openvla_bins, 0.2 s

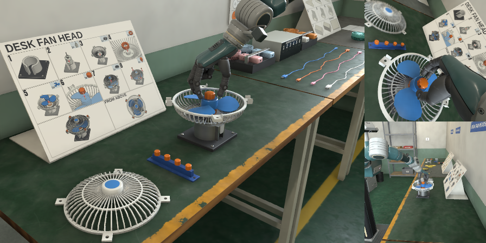R 73 -76 959, -1 90 44, -99 6 -15, 39, tips 15 20 124, 23 74 126, 6 74 125, -10 40 66, -22 39 60. Base. Camera 478, 2 -90 -43

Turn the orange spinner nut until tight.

127 127 128 129 87 108 103 128 128 128 128 128 128 128 128 128 128 128 128 128 128 128 128 128 128
